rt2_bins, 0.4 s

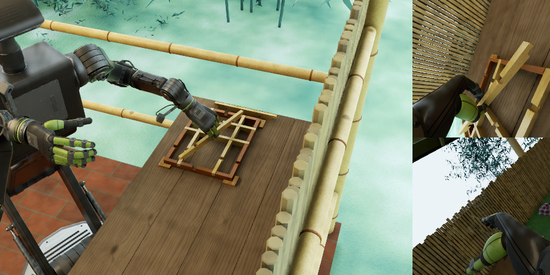R 448 -25 1297, 49 86 -11, 87 -47 15, 96, tips 15 -12 123, 21 106 124, 4 106 125, -13 107 122, -28 104 102. L 282 504 862, 1 42 -91, -100 -3 -3, 6, tips 15 -36 123, 22 -57 125, 7 -57 125, -10 -40 58, -19 -35 60. Base. Camera 1230 -379 1998, -55 50 -66, 69 72 -3

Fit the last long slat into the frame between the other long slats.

0 128 128 128 128 128 128 0 128 128 128 128 128 128 128 128 128 128 128 128 128 128 128 112 147 115 129 127 185 255 128 128 128 128 128 128 128 128 128 128 128 128 128 128 128 128 128 128
